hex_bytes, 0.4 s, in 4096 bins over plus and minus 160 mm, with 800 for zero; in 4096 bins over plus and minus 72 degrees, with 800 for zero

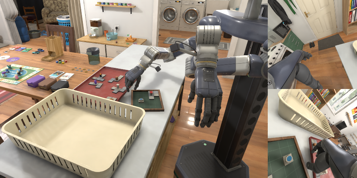R -16 583 989, -15 98 10, -81 -6 -58, 20, tips 15 22 124, 15 71 125, 7 43 74, -10 40 66, -21 39 59. L 190 375 500, -11 99 3, 2 -2 100, 96, tips 15 12 123, 21 -106 124, 4 -106 125, -13 -107 122, -28 -104 102. Base. Camera 659, 0 51 86, 100 1 0

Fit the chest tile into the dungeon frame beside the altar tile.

711B7784F8F77D4B5ECAE800800800800800800800800800800800800800800800800800800800800800000800800800800800800800800800800800800800800800800800800
